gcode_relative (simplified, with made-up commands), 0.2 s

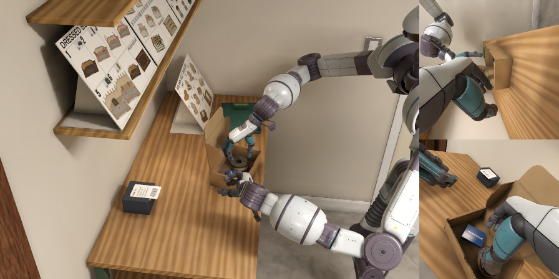R 662 -103 960, 0 0 -100, 97 23 0, 58, tips 20 16 153, 30 93 155, 6 95 154. L 715 114 966, 75 -43 -51, 47 88 -4, 40, tips 22 -28 153, 29 -88 154, 6 -88 154. Base. Camera 699 1495 2149, 5 -82 -57, -100 -5 0

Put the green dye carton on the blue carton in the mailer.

T1 G91 G1 X-31.2 Y-27.5 Z3.9 A0.0 B0.0 C0.0 S57.3
T2 G91 G1 X0.0 Y0.0 Z0.0 A0.0 B0.0 C0.0 S38.9
